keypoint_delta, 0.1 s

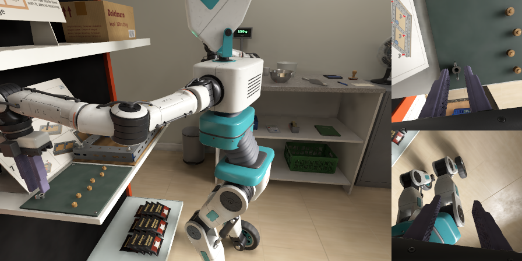R 124 328 1303, 15 96 -25, 86 0 50, 56. L -451 396 521, 0 100 0, 99 0 -16, 26. Base. Camera 435, -1 40 92, 100 1 0

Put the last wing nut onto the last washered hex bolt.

R500500500 L500505499501500500501500500
